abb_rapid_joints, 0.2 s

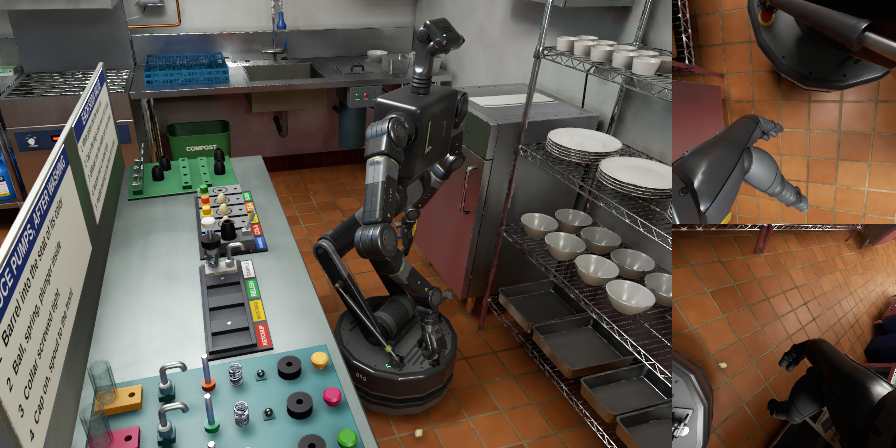R joints 29 44 -93 79 15 -45 93, 267 -292 510, -35 2 -94, 90 -28 -34, 52, tips 15 13 124, 23 80 126, 7 81 126, -10 40 66, -21 39 60. L joints -6 34 -113 52 -29 -21 137, -223 321 428, -73 0 -68, -68 0 73, 96, tips 15 12 123, 21 -106 124, 4 -106 125, -13 -107 122, -28 -104 102. Torso joints 306. Base. Camera 735 -1470 1705, -51 70 -50, 80 59 2
T_ROB_R: MoveAbsJ [29.0,44.4,-92.6,79.4,15.0,-44.5,93.0], vmax, fine, tool0;
T_ROB_R: g_MoveTo 52.1;
T_ROB_R: Set_thumb [14.7,13.4,124.4];
T_ROB_R: Set_index [23.4,80.1,125.7];
T_ROB_R: Set_middle [6.6,80.8,125.7];
T_ROB_R: Set_ring [-10.0,40.5,65.9];
T_ROB_R: Set_little [-21.5,39.0,59.6];
T_ROB_L: MoveAbsJ [-5.8,34.3,-113.0,51.7,-29.5,-21.3,136.9], vmax, fine, tool0;
T_ROB_L: g_MoveTo 96.0;
T_ROB_L: Set_thumb [15.0,12.0,123.1];
T_ROB_L: Set_index [21.1,-105.7,124.2];
T_ROB_L: Set_middle [4.0,-106.2,125.3];
T_ROB_L: Set_ring [-12.5,-106.9,121.5];
T_ROB_L: Set_little [-28.1,-104.4,102.2];
Set_torso [306.4];
Set_base [0.0,0.0,0.0];

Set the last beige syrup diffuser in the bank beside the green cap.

T_ROB_R: MoveAbsJ [24.4,38.1,-91.9,68.6,13.0,-40.2,94.6], vmax, fine, tool0;
T_ROB_R: Set_thumb [14.8,13.3,124.4];
T_ROB_R: Set_index [23.4,80.3,125.7];
T_ROB_R: Set_ring [-10.0,40.5,66.0];
T_ROB_R: Set_little [-20.6,38.7,60.0];
T_ROB_L: MoveAbsJ [-5.9,34.2,-113.0,51.6,-29.5,-21.3,136.9], vmax, fine, tool0;
